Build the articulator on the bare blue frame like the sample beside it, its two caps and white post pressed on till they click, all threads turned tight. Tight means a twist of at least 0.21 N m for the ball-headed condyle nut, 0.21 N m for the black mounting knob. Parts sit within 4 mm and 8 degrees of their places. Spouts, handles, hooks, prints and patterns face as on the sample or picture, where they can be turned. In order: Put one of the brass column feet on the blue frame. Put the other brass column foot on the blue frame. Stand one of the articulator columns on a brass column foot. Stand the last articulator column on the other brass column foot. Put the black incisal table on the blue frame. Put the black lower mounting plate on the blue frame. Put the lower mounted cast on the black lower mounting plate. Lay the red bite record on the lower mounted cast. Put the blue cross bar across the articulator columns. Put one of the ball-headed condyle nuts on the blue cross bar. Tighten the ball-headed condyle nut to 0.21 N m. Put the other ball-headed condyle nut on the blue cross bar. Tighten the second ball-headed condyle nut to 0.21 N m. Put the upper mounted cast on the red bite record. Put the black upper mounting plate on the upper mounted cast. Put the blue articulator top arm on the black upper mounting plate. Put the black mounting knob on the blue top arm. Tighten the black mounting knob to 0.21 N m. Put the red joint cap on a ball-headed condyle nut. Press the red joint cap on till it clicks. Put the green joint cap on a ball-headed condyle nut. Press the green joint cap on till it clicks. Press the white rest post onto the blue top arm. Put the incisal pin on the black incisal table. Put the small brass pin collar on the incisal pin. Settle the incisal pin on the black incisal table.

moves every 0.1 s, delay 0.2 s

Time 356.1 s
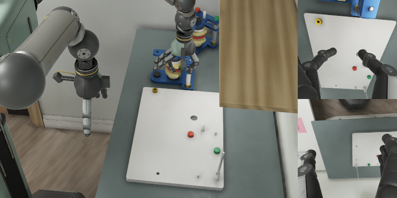C544 R461711456500600500510500600126t500425645i523574647m500574647r477574647e441620386 L534763555499600499598500481043t500531644i523397629m500471646r477397629e477664591

L507512449499518499500
L506514451499516500500
L506516451500516500500
L506520453500514499500
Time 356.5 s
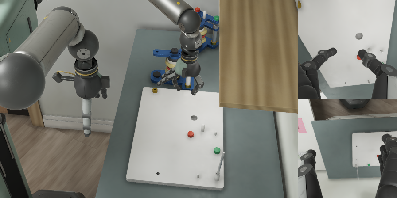C544 R461711455500600500510500600126t500425645i523574647m500574647r477574647e441620386 L537769533499600498589500455043t500531644i523397629m500471646r477397629e484667573

L506524458500512499500
L504527468500509500500
L502527479499507500500
L500523491499504499500
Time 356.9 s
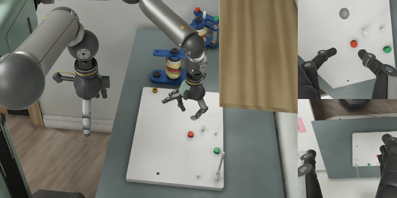C544 R461711455500600500510500600126t500425645i523574647m500574647r477574647e441620386 L540779513499600499578500438043t500531644i523397629m500471646r477397629e485676551

L499518498500502499500
L499509501
hold
hold
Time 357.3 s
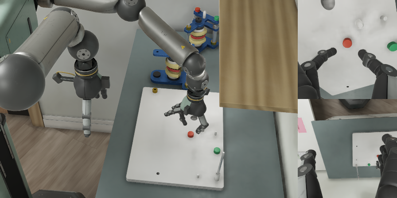C544 R461711455500600500510500600126t500425645i523574647m500574647r477574647e441620386 L540789509499600499575500434043t500531644i523397629m500471646r477397629e484682545

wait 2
L498499501
L497499502
L497499503
hold
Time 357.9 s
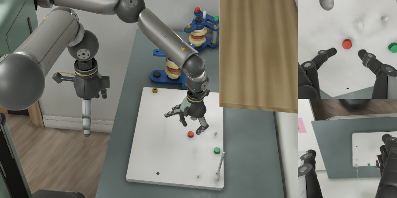C544 R461711455500600500510500600126t500425645i523574647m500574647r477574647e441620386 L540789509499600499575500434043t500531644i523397629m500471646r477397629e484681546

hold
hold
L499504500
L498509500500500499500
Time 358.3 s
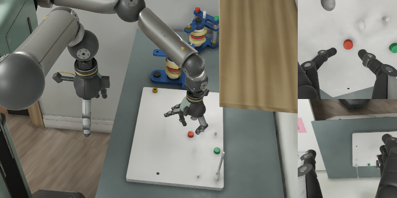C544 R461711455500600500510500600126t500425645i523574647m500574647r477574647e441620386 L540789509499600499575500434043t500531644i523397629m500471646r477397629e484681546

L498512500
L498513501
L498511501
L498508501
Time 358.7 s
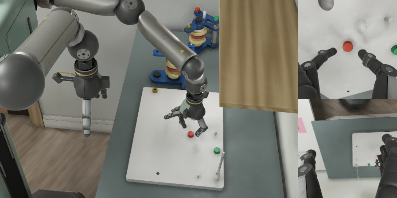C544 R461711455500600500510500600126t500425645i523574647m500574647r477574647e441620386 L540793509500600499575499434043t500531644i523397629m500471646r477397629e484685544

hold
hold
hold
Lt500497500m500503500
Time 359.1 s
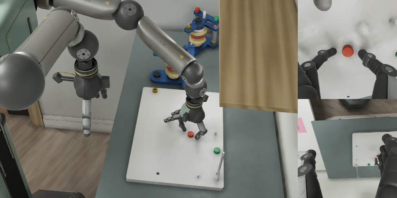C544 R461711455500600500510500600126t500425645i523574647m500574647r477574647e441620386 L540796509500600499575499434043t500531644i523397629m500471646r477397629e483687543

Lt500496500m500504500
Lm500504500
Lt500496500m500504500
Lt500496500m500504500
Lm500504500
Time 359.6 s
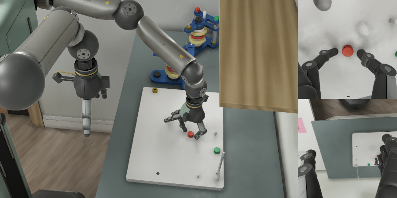C544 R461711455500600500510500600126t500425645i523574647m500574647r477574647e441620386 L540796509500600499575499434035t500527644i523397629m500475646r477397629e483687543

Lt500496501m500504501
Lt500496501m500504501
Lt500496500m500505500
Lt500495500m500506500
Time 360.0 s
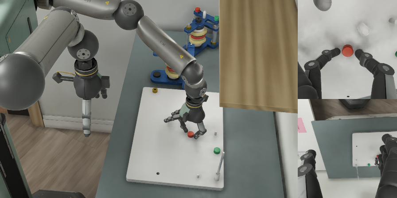C544 R461711455500600500510500600126t500425645i523574647m500574647r477574647e441620386 L540796509500600499575499434027t500523645i523397629m500479647r477397629e483687543

Lt500495500m500506500
Lt500499499m500502499
Lt500496498i500502502m500508496r500502502
Lt500492497i500505504m500514494r500506505
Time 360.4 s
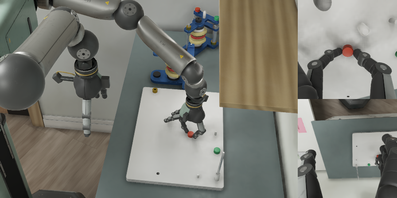C544 R461711455500600500510500600126t500425645i523574647m500574647r477574647e441620386 L540796509500600499575499434021t500521645i523397629m500482648r477397629e483687543

Lt500489496i500506505m500516493
L498497501i500506505m500515494r500506505
L498491501i500506505m500514495r500506505
L499483502i500507505r500507505
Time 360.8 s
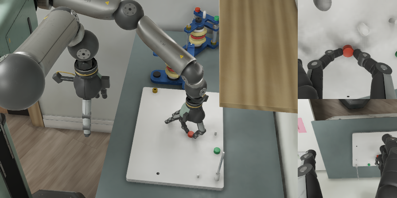C544 R461711455500600500510500600126t500425645i523574647m500574647r477574647e441620386 L540796509500600499575499434018t500520645i523403633m500485646r477403634e483687543

L499473505500499499500i500507504r500507505
L498465510500498500500i500507504r500507504
L499459520500497500500i500507504r500507504
L499458529500496500500i500507504r500506504
